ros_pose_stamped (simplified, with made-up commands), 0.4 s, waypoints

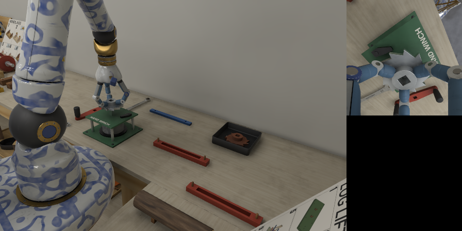R 364 206 118, 1 0 -100, -62 79 -1, 32, tips 0 -24 132, 21 12 132, -21 12 131. Base. Camera -86 -556 517, 63 63 -46, 71 -70 3
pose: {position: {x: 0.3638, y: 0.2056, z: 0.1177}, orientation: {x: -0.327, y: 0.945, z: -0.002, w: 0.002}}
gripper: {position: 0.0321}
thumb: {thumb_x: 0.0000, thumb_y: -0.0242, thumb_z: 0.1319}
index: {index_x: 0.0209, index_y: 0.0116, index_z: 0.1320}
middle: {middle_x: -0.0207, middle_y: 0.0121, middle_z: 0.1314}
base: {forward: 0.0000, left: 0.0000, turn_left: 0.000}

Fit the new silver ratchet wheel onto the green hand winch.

pose: {position: {x: 0.3635, y: 0.2055, z: 0.1089}, orientation: {x: -0.327, y: 0.945, z: -0.002, w: 0.002}}
gripper: {position: 0.0174}
thumb: {thumb_x: 0.0000, thumb_y: -0.0123, thumb_z: 0.1249}
index: {index_x: 0.0044, index_y: 0.0024, index_z: 0.1215}
middle: {middle_x: -0.0050, middle_y: 0.0031, middle_z: 0.1205}
base: {forward: 0.0001, left: 0.0000, turn_left: 0.000}
